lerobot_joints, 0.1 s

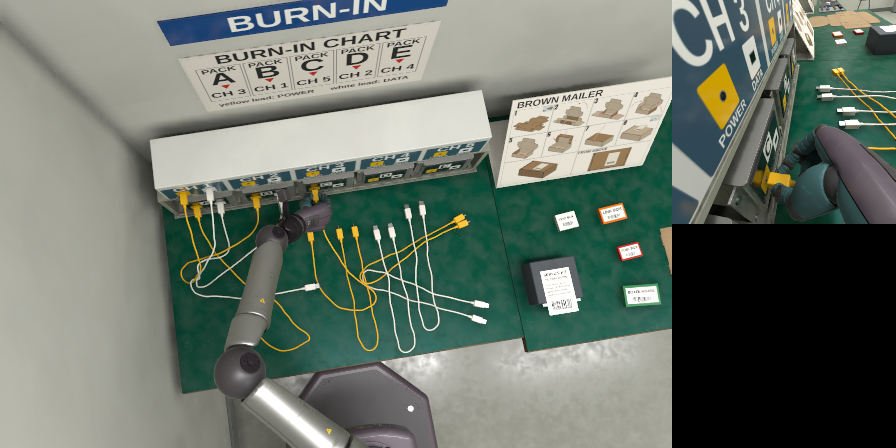R joints -40 81 -48 69 -2 31 147, 732 20 66, 65 -2 -76, -15 -98 -10, 1, tips 13 37 123, 16 60 125, 7 45 62, -10 43 56, -22 42 51. Torso joints 698. Base. Camera 363 34 1581, 18 -4 -98, -17 -99 0
{"j1.pos": -39.9, "j2.pos": 80.7, "j3.pos": -48.1, "j4.pos": 68.9, "j5.pos": -1.6, "j6.pos": 30.8, "j7.pos": 147.3, "grip.pos": 1, "thumb_x.pos": 12.7, "thumb_y.pos": 36.9, "thumb_z.pos": 123.1, "index_x.pos": 15.5, "index_y.pos": 60.2, "index_z.pos": 125.2, "middle_x.pos": 6.9, "middle_y.pos": 45.2, "middle_z.pos": 62.4, "ring_x.pos": -10.2, "ring_y.pos": 42.9, "ring_z.pos": 56.2, "little_x.pos": -21.7, "little_y.pos": 41.6, "little_z.pos": 51.0, "t1.pos": 698.2, "forward.pos": 0.0, "left.pos": 0.0, "turn_left.pos": 0.0}

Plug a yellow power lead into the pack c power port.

{"j1.pos": -39.3, "j2.pos": 81.2, "j3.pos": -48.0, "j4.pos": 67.2, "j5.pos": -1.6, "j6.pos": 30.8, "j7.pos": 147.2, "grip.pos": 0, "thumb_x.pos": 19.7, "thumb_y.pos": 63.9, "thumb_z.pos": 110.8, "index_x.pos": 21.6, "index_y.pos": 29.6, "index_z.pos": 110.5, "middle_x.pos": 6.9, "middle_y.pos": 45.2, "middle_z.pos": 62.3, "ring_x.pos": -10.4, "ring_y.pos": 42.9, "ring_z.pos": 56.1, "little_x.pos": -21.3, "little_y.pos": 41.6, "little_z.pos": 50.9, "t1.pos": 698.1, "forward.pos": 0.0, "left.pos": 0.0, "turn_left.pos": 0.0}
